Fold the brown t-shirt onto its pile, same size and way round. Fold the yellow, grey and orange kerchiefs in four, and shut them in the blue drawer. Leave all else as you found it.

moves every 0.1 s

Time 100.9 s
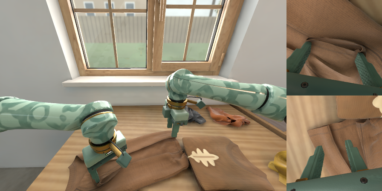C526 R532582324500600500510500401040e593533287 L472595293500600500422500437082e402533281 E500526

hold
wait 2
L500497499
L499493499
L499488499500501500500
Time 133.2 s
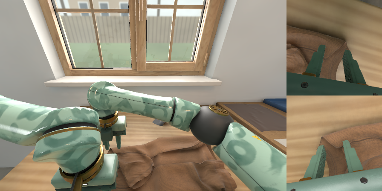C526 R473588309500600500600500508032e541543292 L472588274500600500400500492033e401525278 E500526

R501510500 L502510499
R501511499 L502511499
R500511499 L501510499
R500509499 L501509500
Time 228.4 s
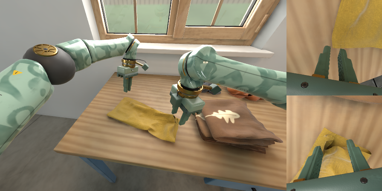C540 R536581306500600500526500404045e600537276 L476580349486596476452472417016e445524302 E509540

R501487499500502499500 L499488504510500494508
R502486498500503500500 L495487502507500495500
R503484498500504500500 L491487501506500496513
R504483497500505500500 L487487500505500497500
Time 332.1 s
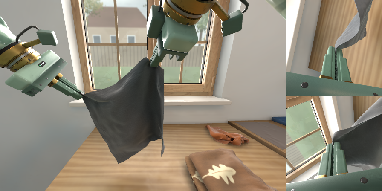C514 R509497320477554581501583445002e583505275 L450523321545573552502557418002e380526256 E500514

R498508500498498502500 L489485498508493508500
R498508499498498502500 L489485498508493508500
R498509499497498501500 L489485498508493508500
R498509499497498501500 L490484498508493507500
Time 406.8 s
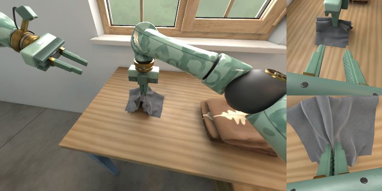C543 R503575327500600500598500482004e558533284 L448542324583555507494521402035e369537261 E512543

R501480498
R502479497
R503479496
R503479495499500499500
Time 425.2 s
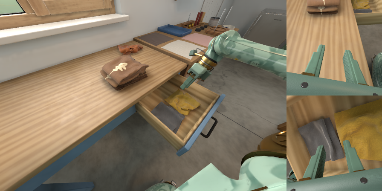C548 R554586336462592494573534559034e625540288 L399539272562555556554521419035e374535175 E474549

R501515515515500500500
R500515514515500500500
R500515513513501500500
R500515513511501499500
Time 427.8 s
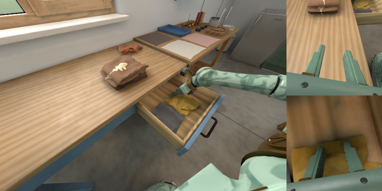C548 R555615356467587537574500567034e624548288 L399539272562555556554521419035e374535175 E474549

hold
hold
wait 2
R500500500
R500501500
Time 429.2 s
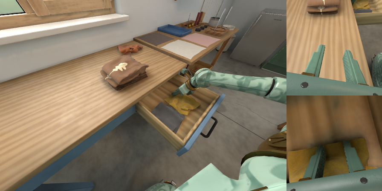C548 R555618357467587537574500567034e623551289 L399539272562555556554521419035e374535175 E474549

R499501500
R499501500500500500496
R499501501
R499501500500500500492
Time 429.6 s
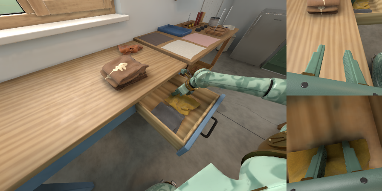C548 R554618357467587537574500567030e623552289 L399539272562555556554521419035e374535175 E474549

R500501500
R500501500500500500496
R500501501
R500501501500500500496
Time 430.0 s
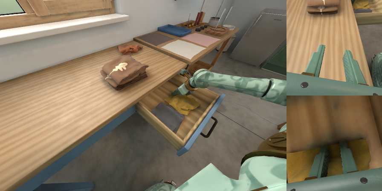C548 R554619357467587537574500567018e623553289 L399539272562555556554521419035e374535175 E474549

R500501500
R499501500
hold
R500502500
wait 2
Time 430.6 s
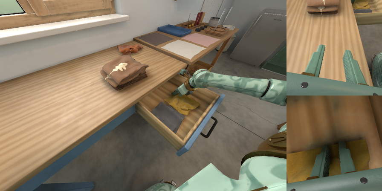C548 R554619358467587537574500567018e622553289 L399539272562555556554521419035e374535176 E474549

hold
R500502500
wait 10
R500503500
hold
R500502500
hold
hold
hold
hold
hold
hold
hold
hold
R500503500
hold
hold
R500502499
hold
R500503500
hold
hold
hold
R500502499
hold
hold
R500503500
hold
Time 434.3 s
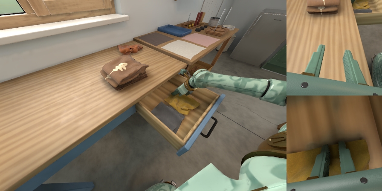C548 R554619358467587537574500567018e622553289 L399539272562555556554521419035e374535176 E474549

hold
R500502499
hold
R500503500
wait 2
R500502499500500500495
hold
R500503500
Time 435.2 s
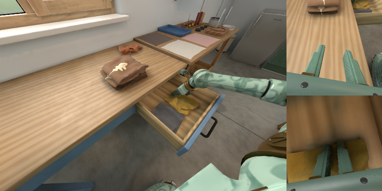C548 R554619358467587537574500567013e622553289 L399539272562555556554521419035e374535176 E474549

hold
R500502499500500500494
R500502500500500500494
R500503500
hold
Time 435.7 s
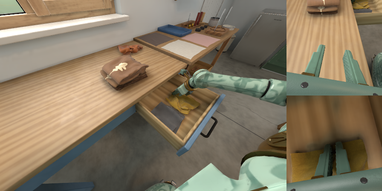C548 R554619358467586538574500567008e622553289 L399539272562555556554521419035e374535176 E474549

hold
R500502499
hold
R500503500
hold
hold
R500502499
hold
R500503500
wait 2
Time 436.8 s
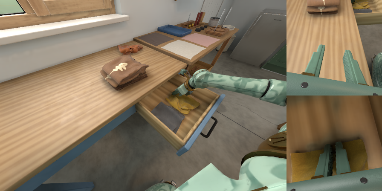C548 R554619358467586538574499567008e622553289 L399539272562555556554521419035e374535176 E474549

hold
R500502499
hold
R500503500
hold
hold
R500502499
hold
R500503500
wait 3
R500502499
hold
R500503500
hold
hold
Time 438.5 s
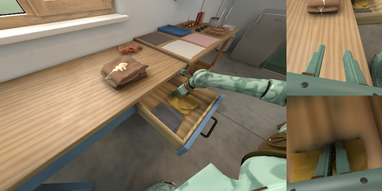C548 R554619358467586538574500567008e622553289 L399539272562555556554521419035e374535176 E474549

R500502499
hold
R500503500
hold
hold
R500502499
hold
R500503500
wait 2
R500502499
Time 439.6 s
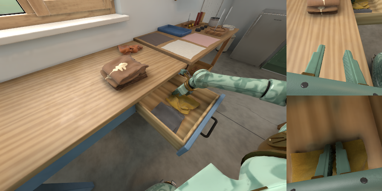C548 R554619358467586538574499567008e622553289 L399539272562555556554521419035e374535176 E474549

hold
R500503500
hold
hold
R500502499
hold
R500503500
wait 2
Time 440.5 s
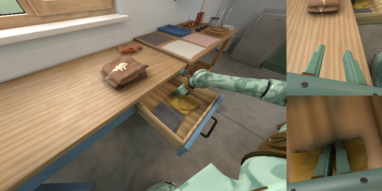C548 R554619358467586538574500567008e622553289 L399539272562555556554521419035e374535176 E474549

R500502499
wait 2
R500500499
R501499499499500500500
R501497499
R502494498499500500500
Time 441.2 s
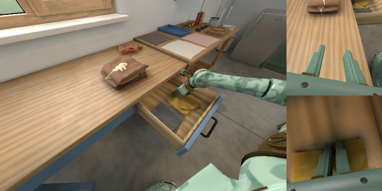C548 R554619357467587537574500567008e623553289 L399539272562555556554521419035e374535175 E474549

R502491497
R502491497500500500495
R502491497
R502490497
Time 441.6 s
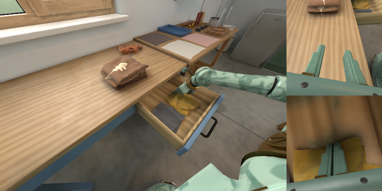C548 R554615356467587537574500567001e624549289 L399539272562555556554521419035e374535175 E474549

R502490496
R503491496
R503492496
R502493496
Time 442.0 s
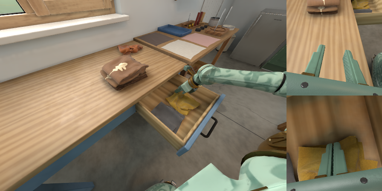C548 R555611355467587537574500567001e625544288 L399539272562555556554521419035e374535175 E474549

R501494497
R501496498
R501497499
R501499499
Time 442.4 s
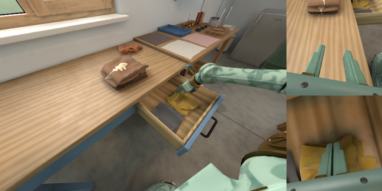C548 R556610354467587537574500567001e625542287 L399539272562555556554521419035e374535175 E474549

hold
hold
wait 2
R502495497499501499500
R503489495
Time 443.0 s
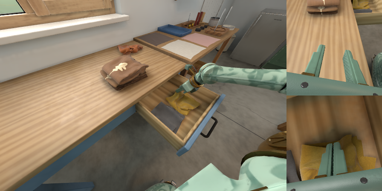C548 R556610354467587537574500567001e625541287 L399539272562555556554521419035e374535175 E474549

R505482492499501498500
R506476490498502498500
R507470490497502498500
R506467491497502498500
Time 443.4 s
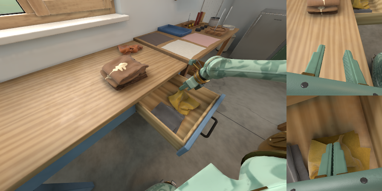C548 R558599350470589535576500565001e627531285 L399539272562555556554521419035e374535175 E474549

R503466494496503497500
R500466497496503496500
R498467500495503496500
R497468501495503497500
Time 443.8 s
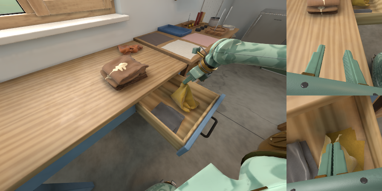C548 R558585349476592531579500561001e626530285 L399539272562555556554521419035e374535175 E474549

R496469503495503497500e485562523
R495468505495503496500e477558530
R492466507496502495500
R491465506496502495500
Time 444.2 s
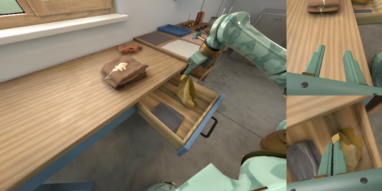C548 R556572350481595525582501558001e618549295 L399539272562555556554521419035e374535175 E474549

R492463505496503496500
R494463504497503496500
R495463503499504497500
R495463502501504499500e490475511
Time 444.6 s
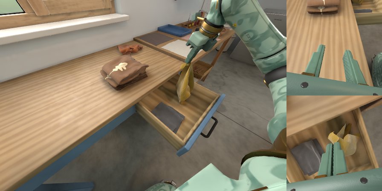C548 R554559351486597521584500554001e609543306 L399539272562555556554521419035e374535175 E474549

R495463502502504500500e493472507
R496462502502505501500e495470504
R496462502502505501500e493471504
R496462501502505501500e492470503
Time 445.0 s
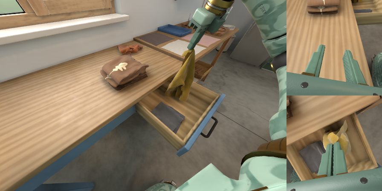C548 R552544352487596523588500548001e606531308 L399539272562555556554521419035e374535175 E474549

R495462500502504500500e491468502
R495463500502504500500e492468499 Le500499499
R495463500503504501500e492470497
R495463500505504502500e494471495
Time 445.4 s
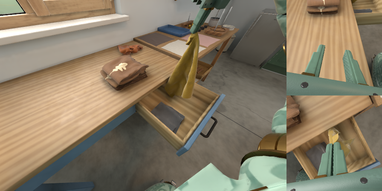C548 R549527353488596527591500542001e603518308 L399540272562555556554521419035e374535175 E474549

R493462500507504503500e495474494
R492461498509503504500e495479495
R492461497509503504500
R491462497509503503500
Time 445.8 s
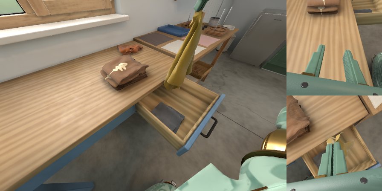C548 R546511353485591538593500538001e600509306 L399539272562555556554521419035e374535175 E474549

R489463497509503503500
R489464496508503503500
R488465495508503504500
R487467495509502504500
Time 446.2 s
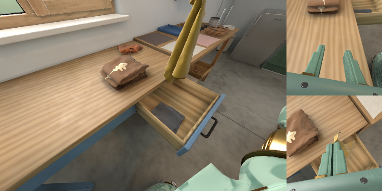C548 R541496352482586549594500534001e595501305 L399539272562555556554521419035e374535175 E474549

R486468493509502503500
R484469492509501503500
R481468490510500503500
R479469488510500503500
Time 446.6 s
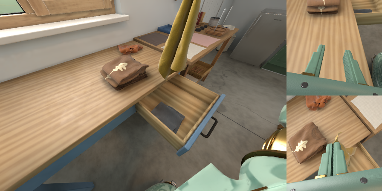C548 R534483349480578560595500533001e590495304 L399539272562555556554521419035e374535175 E474549

R477469486509500503500
R476470485509500504500
R475472484509500504500
R474474484509500503500
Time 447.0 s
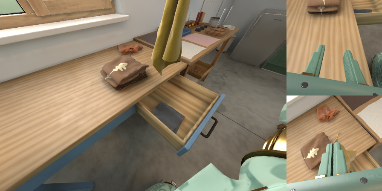C548 R526472344477569568595500532001e583488302 L399539272562555556554521419035e374535175 E474549

R472477483510500503500e479490499
R472482483510500503500
R472487484508499503500
R472491484507498503500
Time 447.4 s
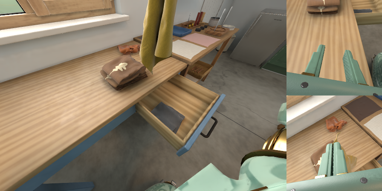C548 R513462336473558577595500533001e574483301 L399539272562555556554521419035e374535175 E474549

R472494484505498502500
R471497484503498501500
R470497484503497501500
R469497483503496501500
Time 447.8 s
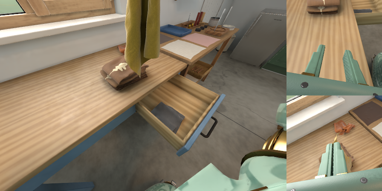C548 R500460330470552580593500536001e567481299 L399539272562555556554521419035e374535175 E474549

R469497483502497501500
R467498483502497501500
R466498483502497501500
R465498484502496501500
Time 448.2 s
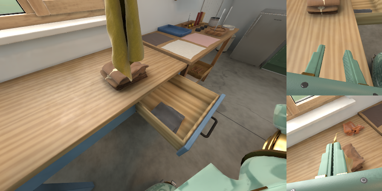C548 R488460324466550580592500539001e557478297 L399539272562555556554521419035e374535175 E474549

R467498485502496502500
R470499486503497501500
R476500488502498501500
R483499491
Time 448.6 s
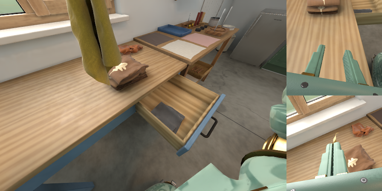C548 R473459317462547580590500544001e547477294 L399539272562555556554521419035e374535175 E474549

R491499495501499501500
hold
R500500499
hold
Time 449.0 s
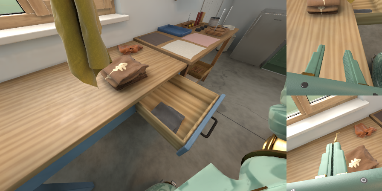C548 R471459316461546580590500544001e545477294 L399539272562555556554521419035e374535175 E474549

R500499499
hold
hold
hold
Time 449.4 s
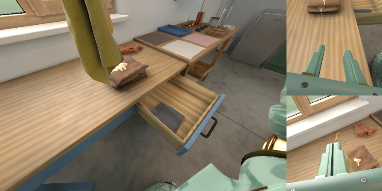C548 R471459316460546580590500544001e545477294 L399539272562555556554521419035e374535175 E474549

hold
hold
hold
hold
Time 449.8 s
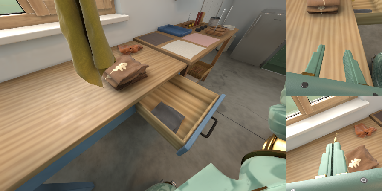C548 R471459316460546580590500544001e545477294 L399539272562555556554521419035e374535175 E474549

hold
hold
hold
hold
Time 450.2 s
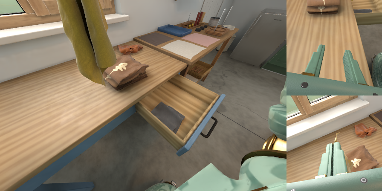C548 R471459316460546580590500544001e545477294 L399539272562555556554521419035e374535175 E474549

hold
hold
hold
hold
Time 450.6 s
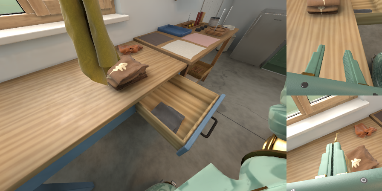C548 R471459316460546580590500544001e545477294 L399539272562555556554521419035e374535175 E474549

hold
hold
hold
hold
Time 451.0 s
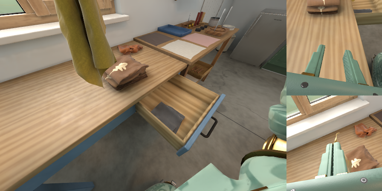C548 R471459316460546580590500544001e545477294 L399539272562555556554521419035e374535175 E474549

hold
hold
hold
hold
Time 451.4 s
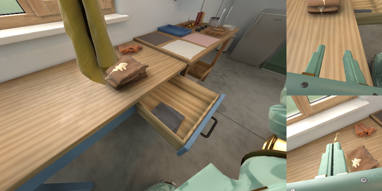C548 R471459316460546580590500544001e545477294 L399539272562555556554521419035e374535175 E474549

hold
hold
hold
hold
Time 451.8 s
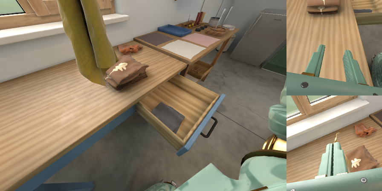C548 R471459316460546580590500544001e545477294 L399539272562555556554521419035e374535175 E474549

hold
B501500501
B503500504
B507501509
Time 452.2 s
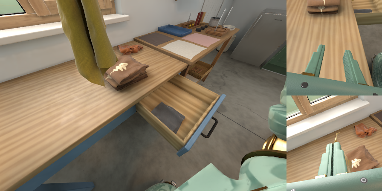C548 R471459316460546580590500544001e545477294 L399539272562555556554521419035e374535175 E474549

B510502513
B513502517
B515502520
B518502523
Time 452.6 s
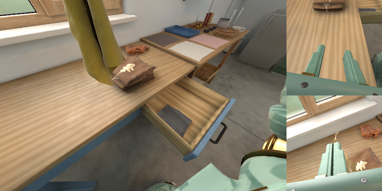C548 R471459316460546580590500544001e545477294 L399539272562555556554521419035e374535175 E474549

B519503525
B521503527
B521504527
B522504528
